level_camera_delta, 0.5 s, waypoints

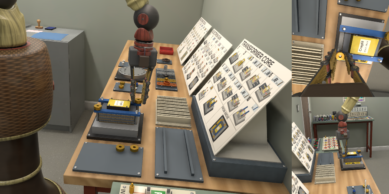R 8 397 887, -1 100 0, -99 -1 -15, 24. Base. Camera 498, 4 41 91, 100 -9 0

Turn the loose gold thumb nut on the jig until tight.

R502500501498633500492 B500500500
